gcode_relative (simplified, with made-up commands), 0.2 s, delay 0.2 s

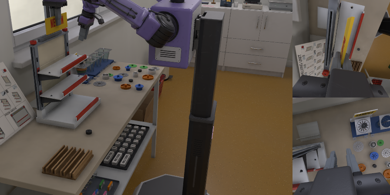R 595 -182 1073, 29 -1 -96, -1 -100 1, 27. L 573 119 1213, 0 0 -100, -100 1 0, 8. Base. Camera -199 1437 1521, 23 -88 -41, -96 -27 3

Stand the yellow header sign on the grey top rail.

T2 G91 G1 X-0.2 Y-0.7 Z0.0 A0.0 B0.0 C0.0 S0.3
